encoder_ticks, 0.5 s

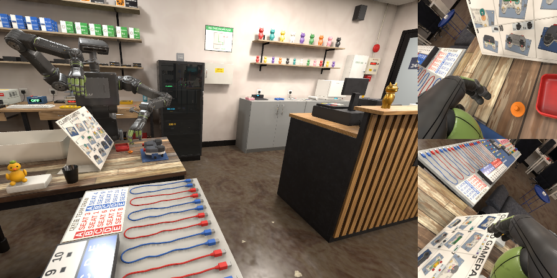R joints 142 24 -114 116 96 -69 87, 424 -44 1107, 0 0 -100, 100 0 0, 96, tips 15 -12 123, 21 106 124, 4 106 125, -13 107 122, -28 104 102. L joints 55 55 -64 99 72 -51 -3, 516 213 823, 1 -1 -100, -74 67 -1, 68, tips 15 -7 124, 24 -90 125, 6 -91 125, -10 -40 66, -21 -39 60. Torso joints 379. Base. Camera 1747 137 1244, -86 40 -32, 41 91 4
3667,2322,753,3362,3136,1268,3042,96,15,-12,123,21,106,124,4,106,125,-13,107,122,-28,104,102,2672,2668,1317,3169,2865,1466,2011,68,15,-7,124,24,-90,125,6,-91,125,-10,-40,66,-21,-39,60,379,0,0,2048

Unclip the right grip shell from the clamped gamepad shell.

3666,2322,752,3362,3134,1269,3043,96,15,-12,123,21,106,124,4,106,125,-13,107,122,-28,104,102,2652,2756,1348,3247,2627,1396,2478,58,15,-11,124,24,-85,125,6,-86,125,-10,-40,66,-21,-39,60,380,0,0,2048
